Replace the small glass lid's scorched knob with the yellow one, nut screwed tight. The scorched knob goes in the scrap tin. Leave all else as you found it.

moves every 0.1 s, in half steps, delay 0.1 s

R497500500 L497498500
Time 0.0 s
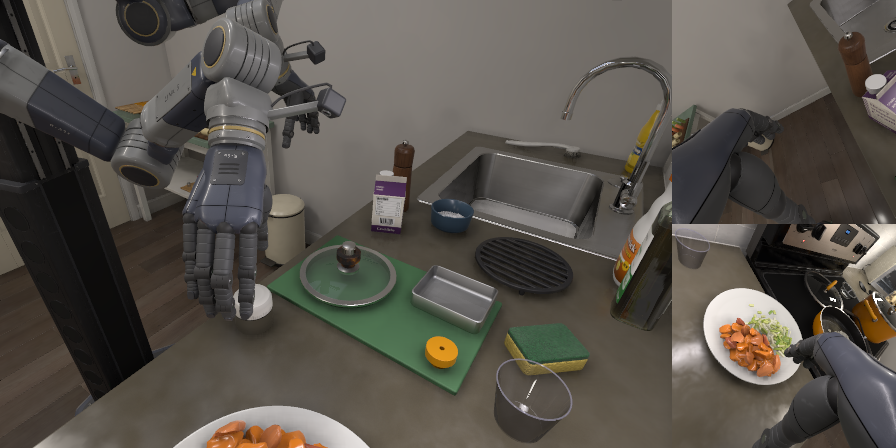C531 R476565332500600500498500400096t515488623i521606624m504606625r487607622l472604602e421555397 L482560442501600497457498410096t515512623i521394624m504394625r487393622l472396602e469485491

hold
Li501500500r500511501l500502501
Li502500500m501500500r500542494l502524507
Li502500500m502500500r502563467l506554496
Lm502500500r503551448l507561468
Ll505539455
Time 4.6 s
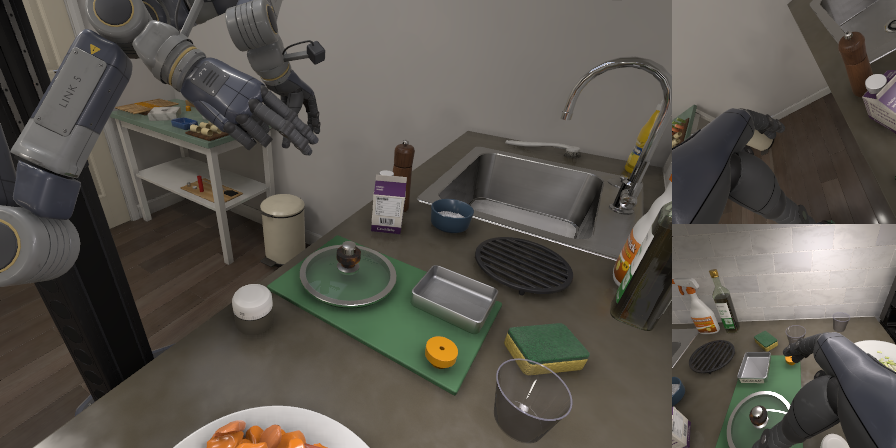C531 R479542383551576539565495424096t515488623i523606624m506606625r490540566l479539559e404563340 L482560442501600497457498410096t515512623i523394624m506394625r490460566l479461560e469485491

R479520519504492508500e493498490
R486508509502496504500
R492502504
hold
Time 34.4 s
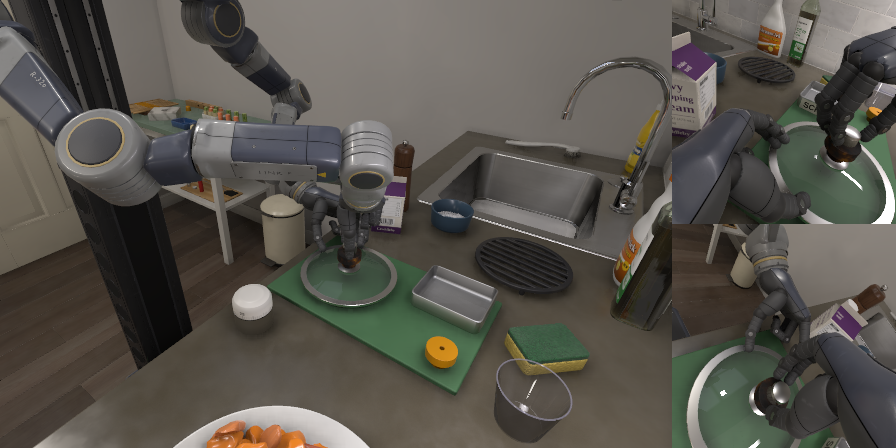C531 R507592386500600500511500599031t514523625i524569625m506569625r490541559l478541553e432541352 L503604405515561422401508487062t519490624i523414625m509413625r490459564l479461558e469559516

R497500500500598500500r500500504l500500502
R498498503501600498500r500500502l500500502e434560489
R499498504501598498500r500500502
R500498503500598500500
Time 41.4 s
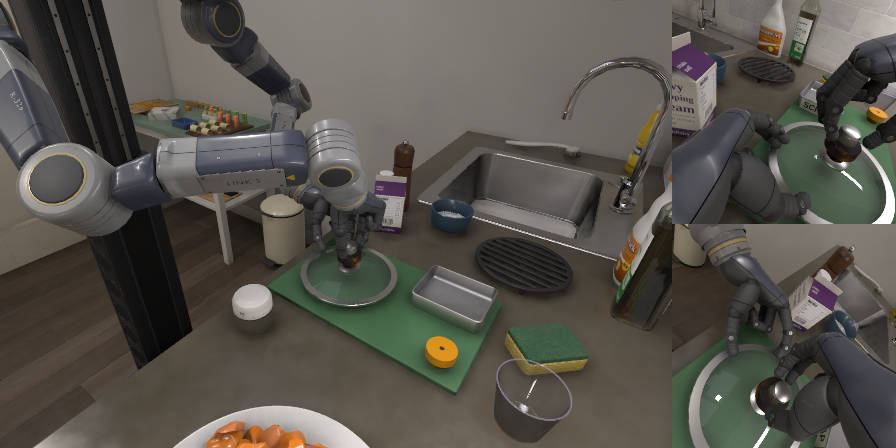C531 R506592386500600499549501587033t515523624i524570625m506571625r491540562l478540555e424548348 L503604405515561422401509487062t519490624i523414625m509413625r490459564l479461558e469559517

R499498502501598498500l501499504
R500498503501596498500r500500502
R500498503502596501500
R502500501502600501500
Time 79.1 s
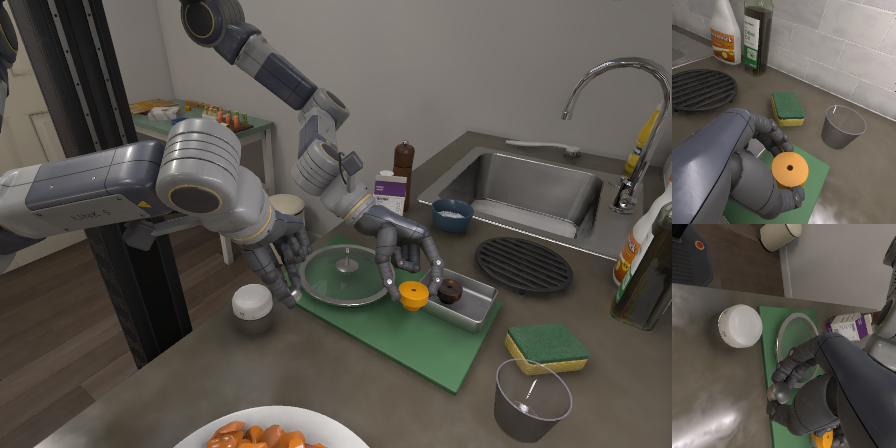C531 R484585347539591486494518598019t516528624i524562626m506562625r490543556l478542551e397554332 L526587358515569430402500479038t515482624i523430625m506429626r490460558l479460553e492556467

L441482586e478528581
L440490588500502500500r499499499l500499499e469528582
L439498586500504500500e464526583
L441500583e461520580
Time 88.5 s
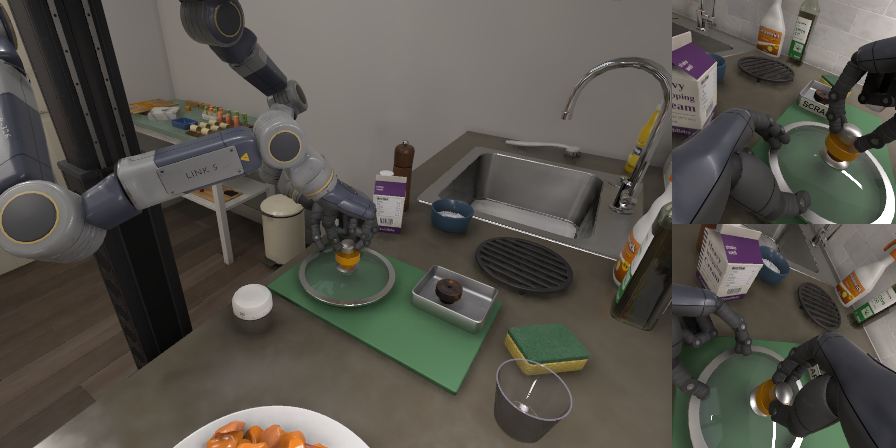C531 R506591387500600501597500524018t513529624i523561625m506563625r490543556l478542551e412560348 L502604405515561422401509488060t519489625i524415626m509415624r491460565l479461559e466560517

R500502503499606502500t503515496
R500502503499608502500
R499502504499608502500e564478565
R498502503498606503500
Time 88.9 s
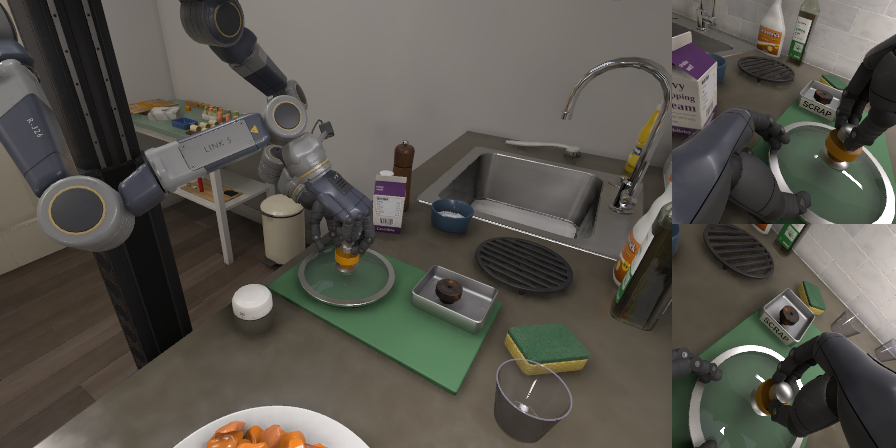C531 R506592387500600501580500440018t514529624i523561625m506563625r490543556l478542551e423560362 L502604405515561422401509488060t519490625i524415626m509415624r491460565l479461559e466560517

R498502503498606503500
R499502504499608502500
R498502503499594502500
R498502503500572503500
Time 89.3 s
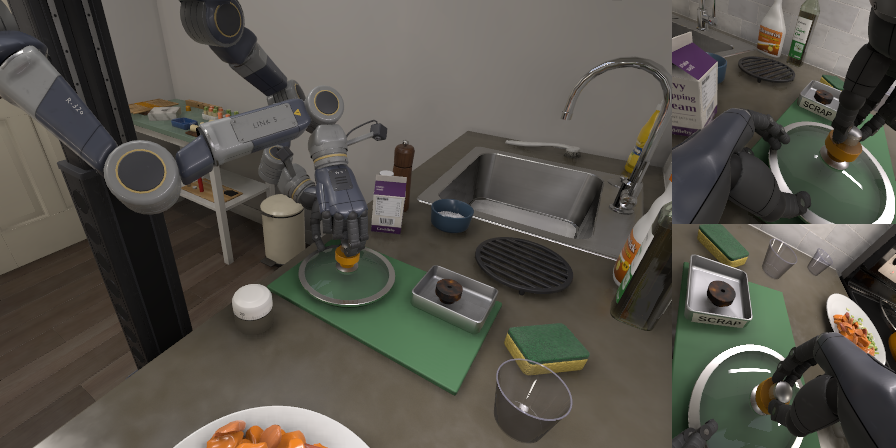C531 R507592387501600500514500401018t514530624i523562625m506564625r490543556l478542551e435551378 L502604405515561422401509487060t519490625i524415626m509415624r491460565l479461559e466560517

R496502505500546503500
R496502505500520503500
hold
R495502504
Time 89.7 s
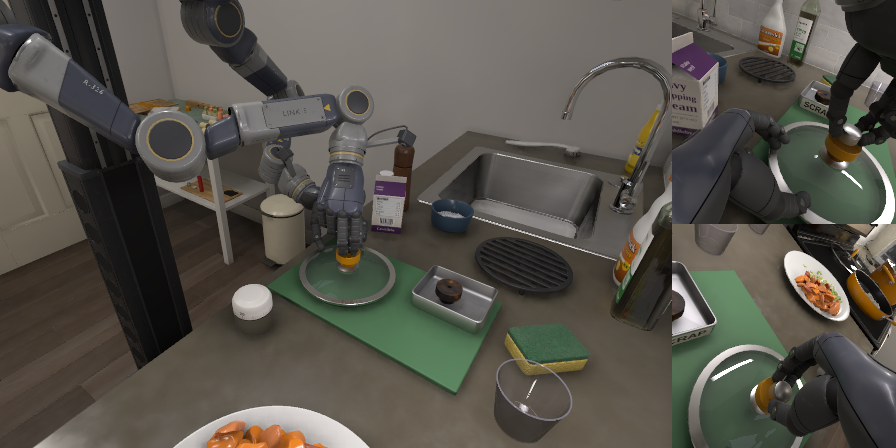C531 R507592387501600500486500401018t515530624i524562625m506563625r490543556l478542551e439547384 L503604406515561422401509487060t519490625i524415626m509414624r491460565l479461559e466560517

hold
R498500499500500500500
hold
hold
hold
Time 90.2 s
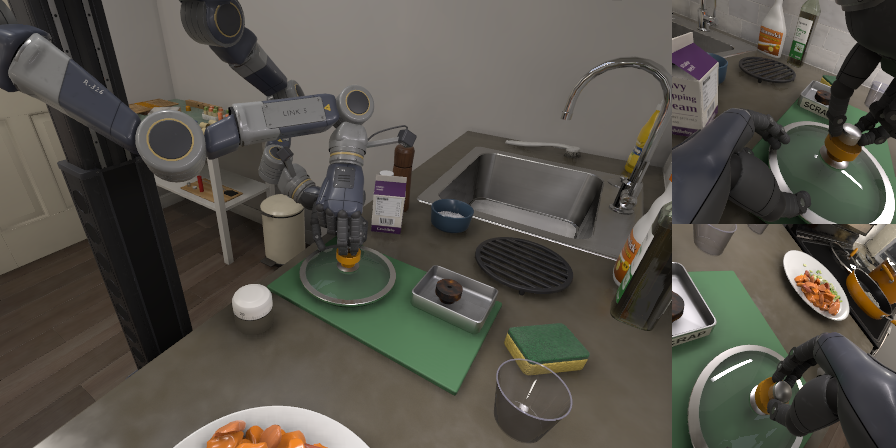C531 R507592387501600500486500401018t516530624i524562625m506563625r490543556l478542551e438547383 L503604405515561422401509487060t519490625i524415626m508414624r491460565l479461559e466560517

hold
R496500502t501508498i500497499m500493497
R495502504500498503500t500501500i500499500m500499500
R496502505t500499500i500501500m500501500
R496502505502496501500t499497500i499502500m500502500
R496502502502488501500t499496500i499503500m500503500
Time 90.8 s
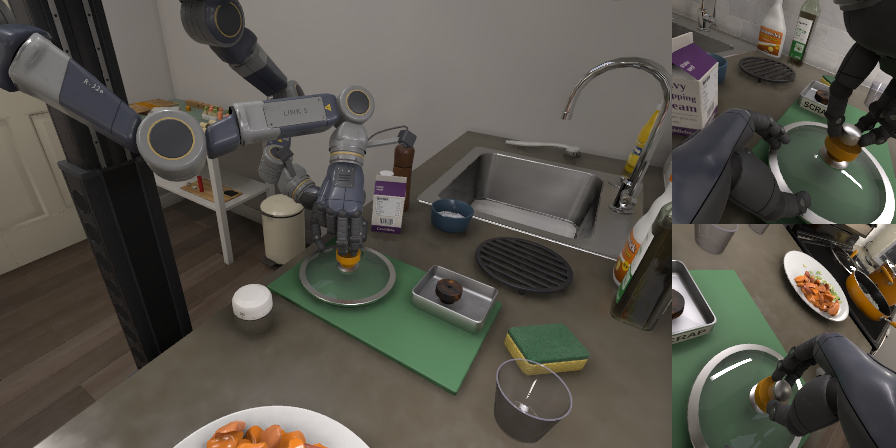C531 R507592388500600500488500401022t516528624i524565626m506566625r490543556l478542551e438547384 L503604406515561422401509487060t519490625i524415626m508414624r491460565l479461559e466560517

R497502500500474500500t500495500i499506500m500504500r500499502l500499501
R498502499500456500500t500497500i500505499m500504499r500498504l500498504
R497500498500438500500t500498500i500504499m500502500r500497505l500499503
R497500498500418500500i500501500r500499506l501499505
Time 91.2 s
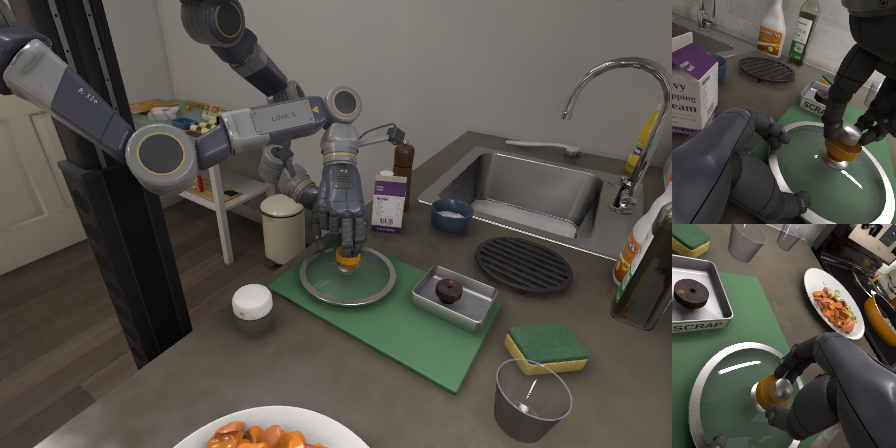C531 R507592388500600500513500401031t515524624i523570625m506570625r490541558l478540553e435551380 L503604405515561422401509487060t519490625i524415626m509414624r491460565l479461559e466560517

R497500498500402500500e444542424
R497498498500396500500r500500504l500500503
R498498499502394501500l500500502
R498498499503394500500r500500502l500500502e440518436
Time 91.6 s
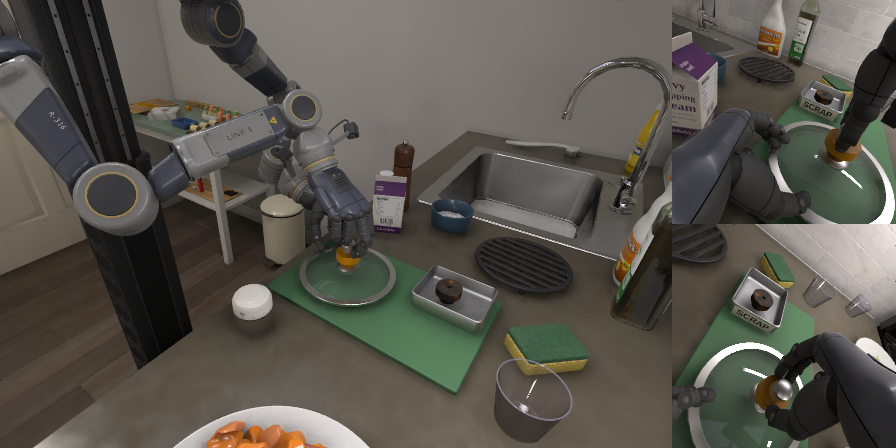C531 R506592387499600500582501443032t515524624i523571625m506570625r490540565l478540558e421562361 L502604405515561422401509487060t519489625i524415626m509414624r491460565l479461559e466560517

R498498499501394498500
R498500499501396498500r500500501
R500500497500400500500l501499501
R499498494500402500500
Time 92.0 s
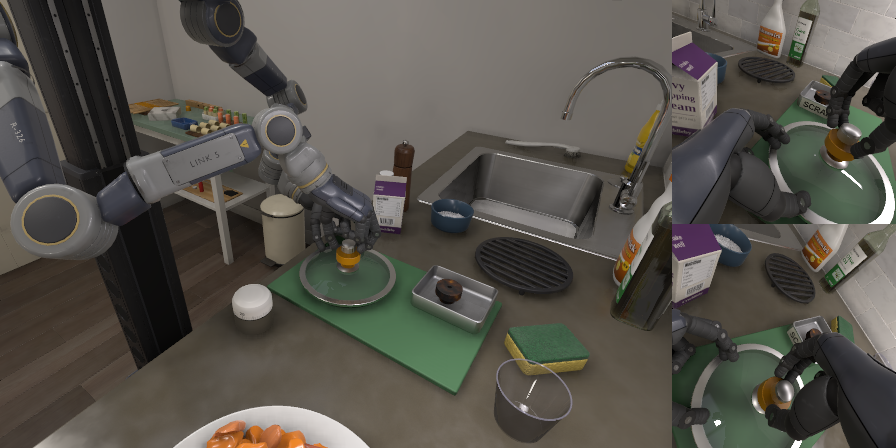C531 R506592387499600500600501507032t515524624i523571625m506570625r490540566l478540559e413562352 L502604405515561422401509487060t519489625i524415626m509414624r491460565l479461559e466560517

R501498496503402500500
R501498496503402500500
R501498496502402501500
R501498498502400501500
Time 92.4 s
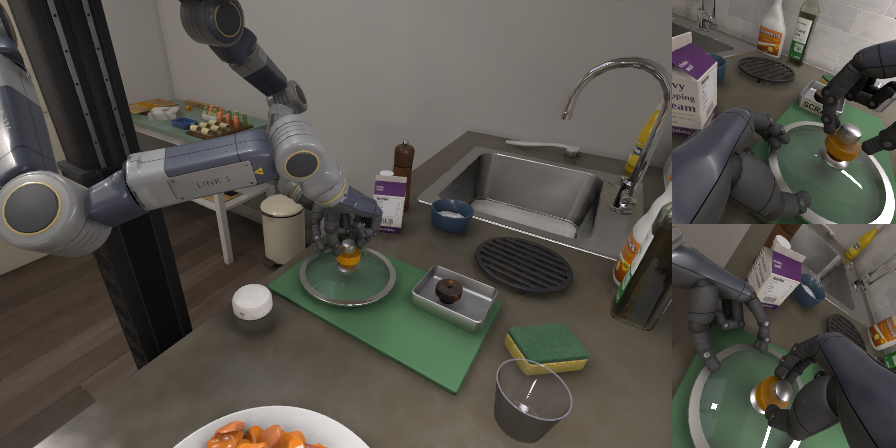C531 R506592386499600500562501578032t515524624i523571625m506570625r490540566l479539560e419553346 L502604405515561422401509487060t519489625i524415626m509414624r491460565l479461559e466560517

R501498498500398500500
R500498500501408498500
R500496500501428498500
R500498500501452498500
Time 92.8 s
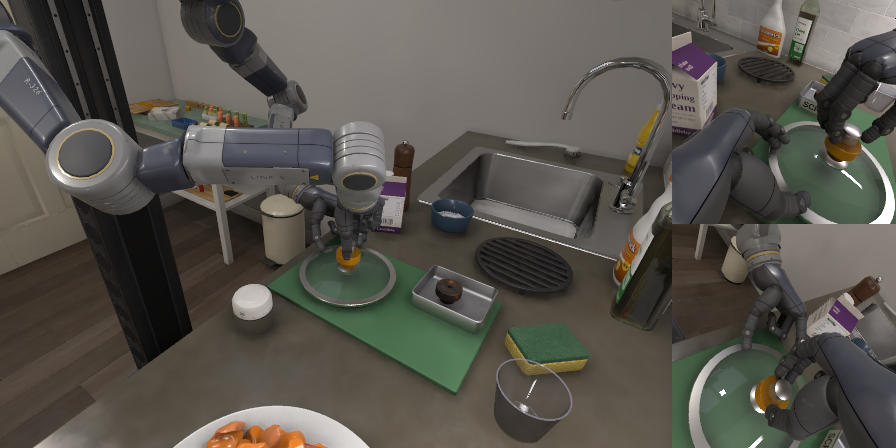C531 R506592386500600500501500600032t515524624i523571625m506570625r490540566l479539560e434540355 L503604405515561422401509487060t519489625i524415626m509414624r491460565l479461559e466560517

hold
R497500498500496500500
hold
hold
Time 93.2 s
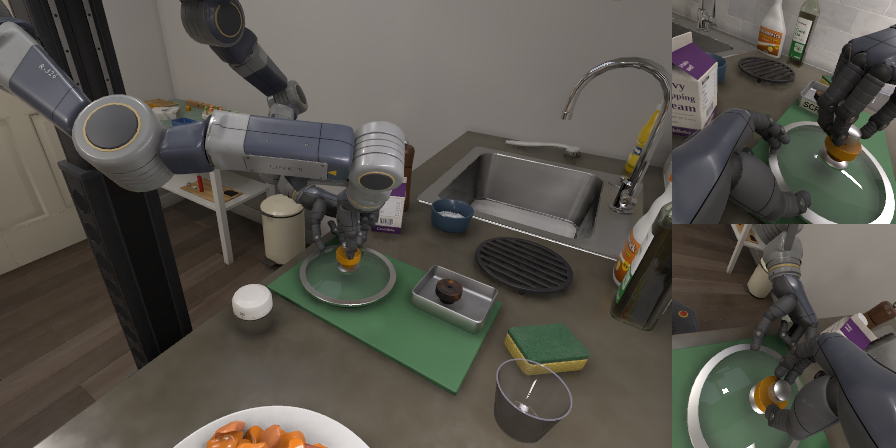C531 R506591386500600501491499600032t515524624i523571625m506570625r490540566l479539560e437537357 L503604405515561422401509487060t519489625i524415626m509414624r491460565l479461559e466560517

hold
R499500502
hold
hold
hold
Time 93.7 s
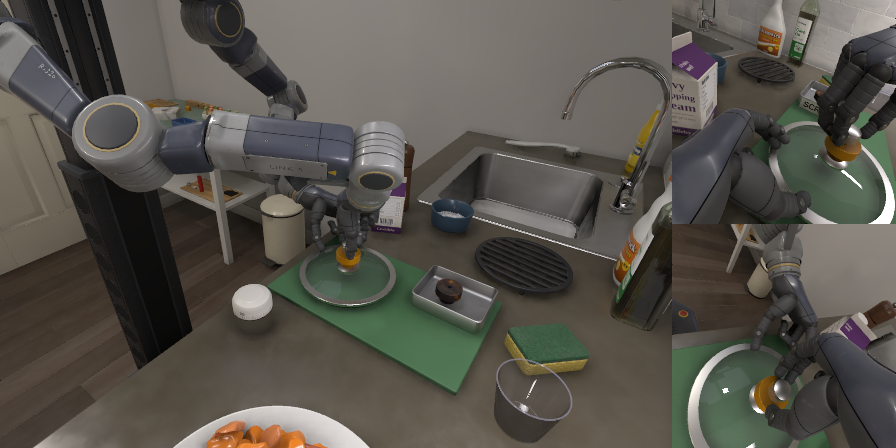C531 R506592386500600500491500600032t515524624i523571625m506570625r490540566l479539560e437537357 L503604405515561422401509487060t519489625i524415626m509414624r491460565l479461559e466560517

Rt500504500i500495500m500495500
R498502499
Ri500495500m500495500
R497500500500502500500t500503501i500495500m500495500
Rt500503501i500494500m500500499
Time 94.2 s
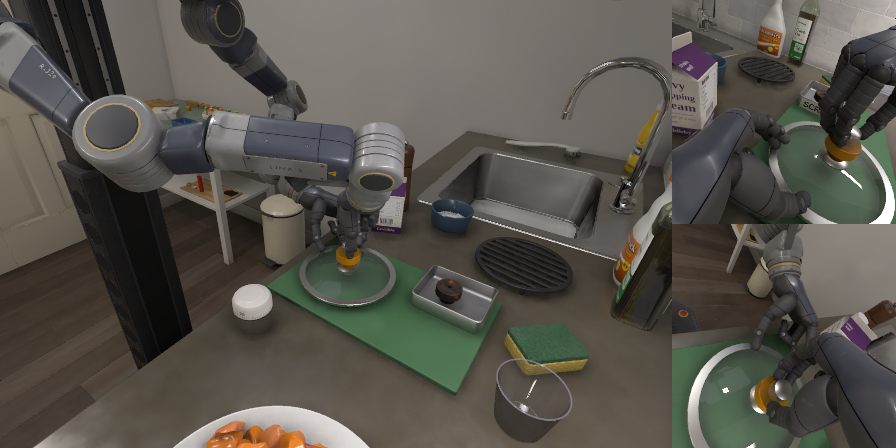C531 R506592386500600500492500600023t515528624i523565626m506565626r490540566l479539560e437538357 L503604405515561422401509487060t519489625i524415626m509414624r491460565l479461559e466560517

Rt500504500i500497500m500501500
R498500499500502500500t500501499m500498499
R498500499500504500500t500507498i499495498m500495499r500500499l500500499
R498500499500512500500t501512496i499492497m500492497r500500497l500500497
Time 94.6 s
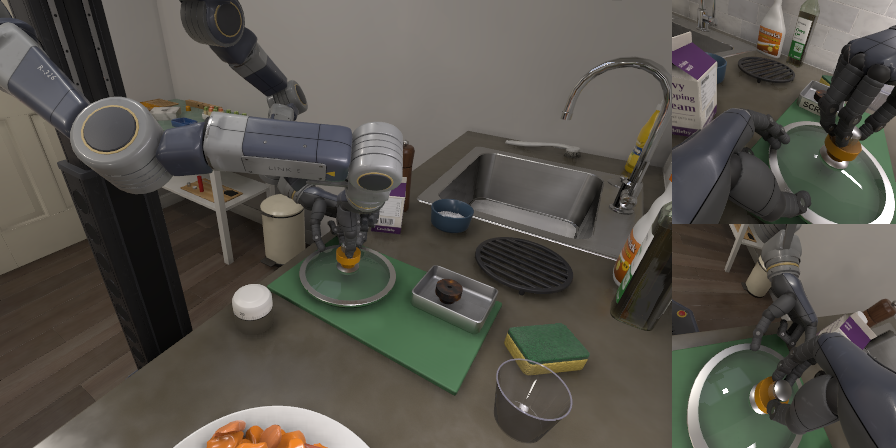C531 R506592386500600500493500600021t515529624i524564626m506565625r490540566l479539560e437538357 L502604405515561422401509487060t519489625i524415626m509414624r491460565l479461559e466560517

R498500499498526499500t501516495i499490497m500492497l501500497e477518471
R498500499498544499500r500500497
R498500499500562500500r500500497l501501497
R497500500500584500500t502512497i498493498m499493498
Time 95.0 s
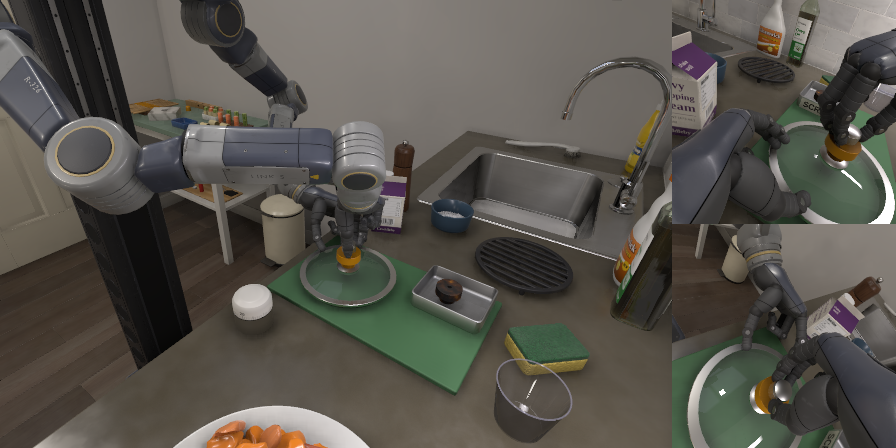C531 R506592386500600499518501598018t515530624i524563625m507564625r490540563l479539557e431542352 L503604405515560422401509487060t519489625i524415626m509414624r491460565l479461559e466560517

R497500500500598500500t502511497m499494498r500500497l500500498
R499498502500600500500t502512497m499493498r500500497l500500498
R498500503500598500500t502515496i498491497m500492497l500500498
R498500503500596500500r500501497l500501498
